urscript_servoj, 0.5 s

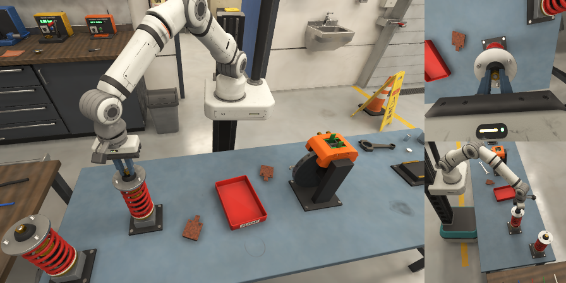R joints 33 44 76 0 60 142, 602 -354 1038, 0 0 -100, 8 -100 0, 16. Torso joints 583. Base. Camera 1017 -105 1528, -74 1 -67, 1 100 1
servoj([0.5789, 0.7715, 1.3206, -0.0011, 1.0458, 2.4798])
rq_move(218)
set_torso([0.583])
set_base([0.000, 0.000, 0.0000])

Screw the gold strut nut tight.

servoj([0.5787, 0.7722, 1.3166, -0.0010, 1.0490, 2.3642])
rq_move(192)
